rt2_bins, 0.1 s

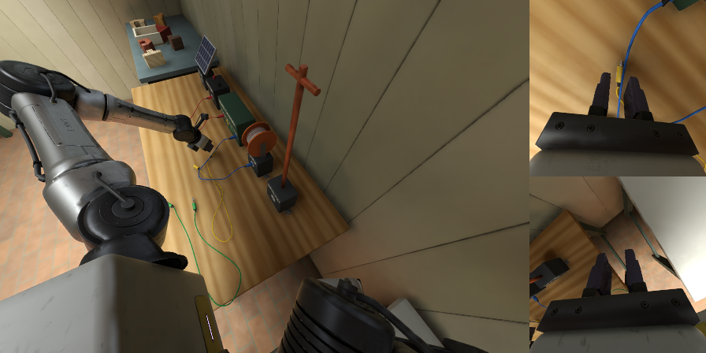R 296 -30 337, 43 -21 -88, -44 -90 0, 23. L 208 677 69, 34 19 -92, 49 -87 0, 23. Base. Head 63 57. Camera 191 62 678, 24 48 -84, 89 -45 0

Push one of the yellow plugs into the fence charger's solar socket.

0 128 128 128 128 128 128 193 127 128 128 128 128 128 193 128 128 128 128 128
